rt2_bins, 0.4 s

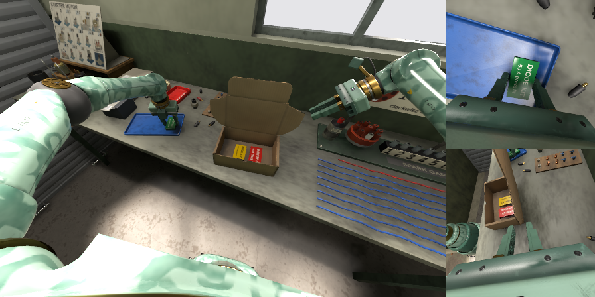R 613 -197 195, -1 71 -71, 100 -3 -5, 23. L 637 384 19, 12 2 -99, 23 -97 1, 48. Base. Camera 154 16 511, 61 13 -78, 22 -98 0

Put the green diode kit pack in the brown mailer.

0 128 128 128 128 128 128 201 128 128 128 128 128 128 153 128 128 128
